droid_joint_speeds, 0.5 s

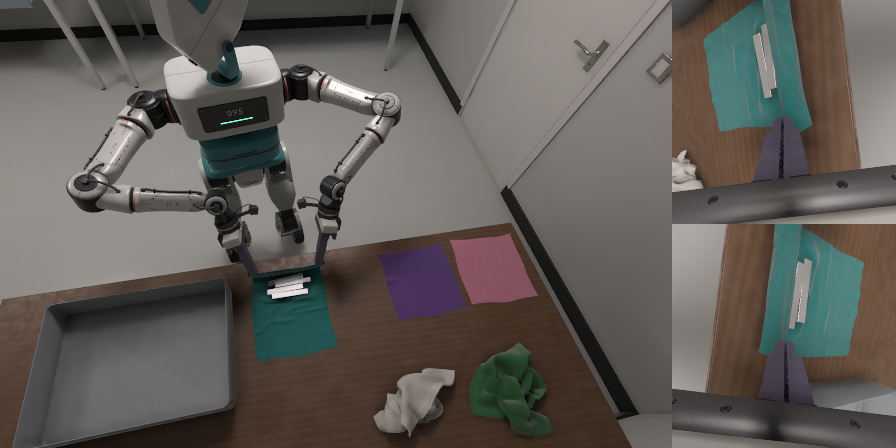R joints 91 35 -104 113 52 -65 5, 529 -81 884, 53 14 -84, 85 -13 51, 2. L joints 98 44 -114 105 71 -42 -32, 562 130 882, 45 -31 -84, -85 14 -51, 2. Torso joints 345. Base. Camera 988 -37 1888, -46 23 -86, 35 93 6

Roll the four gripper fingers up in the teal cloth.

[0.00, -0.21, 0.12, -0.79, 0.83, 0.01, -0.75, 0.98, -0.09, -0.48, 0.15, -0.91, 0.85, -0.43, -0.73, 0.97, 0.004, 0.000, 0.000, 0.000]
